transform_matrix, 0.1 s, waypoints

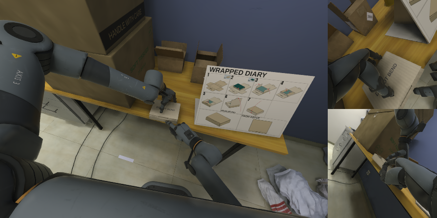R 422 0 733, 43 39 -82, 59 56 58, 0, tips 35 77 94, 30 110 120, 6 41 64, -13 38 59. L 548 55 787, -20 4 -98, -85 49 20, 67, tips 18 8 122, 29 -107 123, 6 -44 75, -13 -41 67. Base. Head 9 53. Camera 123 11 1330, 59 9 -80, 15 -99 0
right matrix: -0.685 0.591 0.426 0.422 0.728 0.564 0.389 0.000 -0.010 0.577 -0.817 0.733; gripper: 0.000; thumb: 0.035 0.077 0.094; index: 0.030 0.110 0.120; middle: 0.006 0.041 0.064; ring: -0.013 0.038 0.059
left matrix: -0.486 -0.849 -0.204 0.548 -0.871 0.490 0.036 0.055 0.069 0.196 -0.978 0.787; gripper: 0.067; thumb: 0.018 0.008 0.122; index: 0.029 -0.107 0.123; middle: 0.006 -0.044 0.075; ring: -0.013 -0.041 0.067
base: 0.000 0.000 0.000
head: 0.151 0.930

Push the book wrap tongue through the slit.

right matrix: -0.678 0.598 0.428 0.424 0.735 0.556 0.387 0.000 -0.007 0.577 -0.816 0.734; thumb: 0.036 0.078 0.095; index: 0.030 0.113 0.119; ring: -0.013 0.037 0.060
left matrix: -0.488 -0.852 -0.190 0.547 -0.871 0.491 0.034 0.055 0.064 0.182 -0.981 0.784; thumb: 0.019 0.008 0.122; index: 0.029 -0.110 0.121; middle: 0.006 -0.043 0.074
head: 0.145 0.930
